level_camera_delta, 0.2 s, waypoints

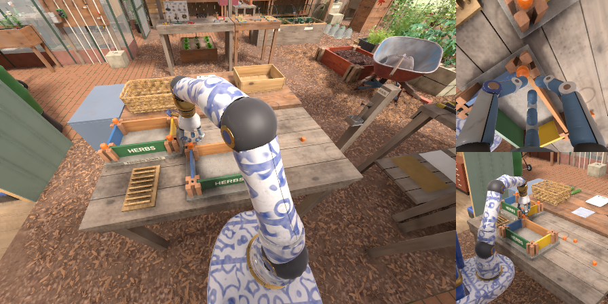R -160 492 493, -6 99 11, 77 -2 64, 17, tips 0 -17 146, 13 7 146, -16 10 146. Base. Camera 642, 0 77 64, 100 0 0

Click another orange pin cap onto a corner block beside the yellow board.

R541483520513503505519t500491501i510506501m492504501 B500500500
